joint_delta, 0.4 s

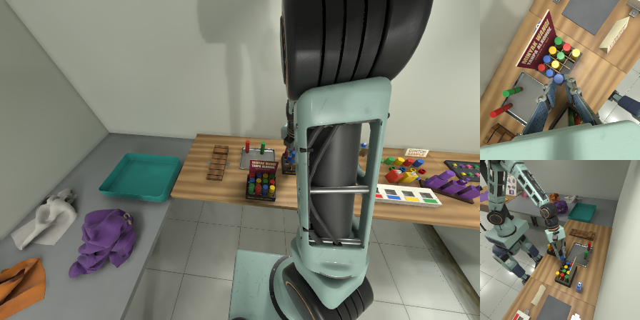R joints -35 24 -38 118 4 29 40, 512 -42 150, 25 -21 -95, -67 -74 -1, 21. Torso joints 396. Base. Camera -3 144 679, 65 7 -76, 11 -99 0

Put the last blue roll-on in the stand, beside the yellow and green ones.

R582507522497517478429494 B500500500
